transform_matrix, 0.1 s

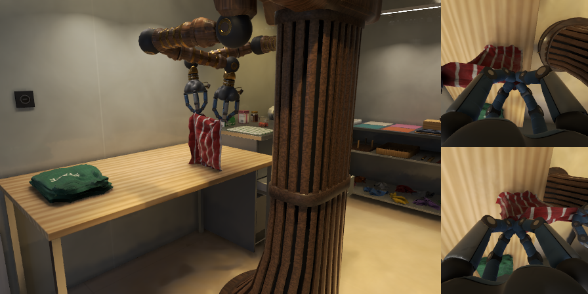R 665 -95 1120, -18 -1 -98, -70 70 12, 4, tips 0 -10 176, 5 2 172, 0 13 176, -9 -1 174. L 466 -101 1096, 17 1 -98, -68 -72 -13, 5, tips 0 13 173, 9 3 171, 0 -12 173, -15 0 174. Base. Camera -684 1084 1319, 69 -69 -22, -71 -70 0
right matrix: -0.688 -0.704 -0.176 0.665 -0.715 0.699 -0.005 -0.095 0.127 0.122 -0.984 1.120; gripper: 0.004; thumb: 0.000 -0.010 0.176; index: 0.005 0.002 0.172; middle: 0.000 0.013 0.176; ring: -0.009 -0.001 0.174
left matrix: 0.708 -0.685 0.174 0.466 -0.696 -0.718 0.009 -0.101 0.119 -0.127 -0.985 1.096; gripper: 0.005; thumb: 0.000 0.013 0.173; index: 0.009 0.003 0.171; middle: 0.000 -0.012 0.173; ring: -0.015 0.000 0.174
base: 0.000 0.000 0.000

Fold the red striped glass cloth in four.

right matrix: -0.688 -0.704 -0.174 0.665 -0.715 0.699 -0.004 -0.083 0.124 0.121 -0.985 1.111; gripper: 0.000; thumb: 0.000 0.015 0.157; index: -0.024 0.000 0.147; middle: 0.000 -0.024 0.146; ring: 0.024 0.000 0.146
left matrix: 0.708 -0.684 0.173 0.466 -0.696 -0.718 0.009 -0.090 0.118 -0.127 -0.985 1.086; gripper: 0.000; thumb: 0.000 -0.005 0.160; index: -0.019 0.000 0.149; middle: 0.000 0.018 0.149; ring: 0.018 0.000 0.148
